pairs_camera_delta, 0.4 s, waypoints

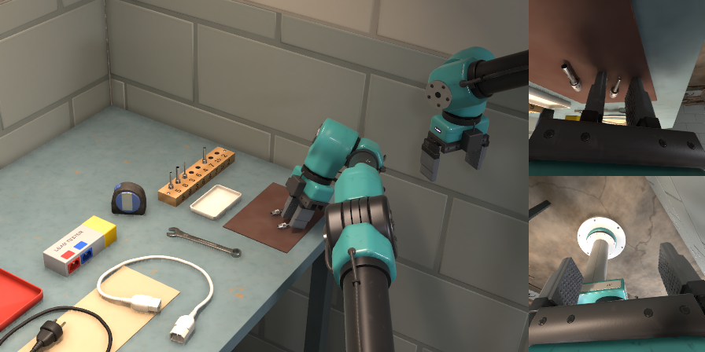R 350 -20 1520, -4 84 55, 90 -21 39, 94. L 65 90 1746, -41 85 33, 44 50 -74, 26. Camera 1047, 4 -84 -55

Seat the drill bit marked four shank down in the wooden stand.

R: position x=+0 y=+0 z=+0 | L: position x=+0 y=+1 z=+1 grip=-26
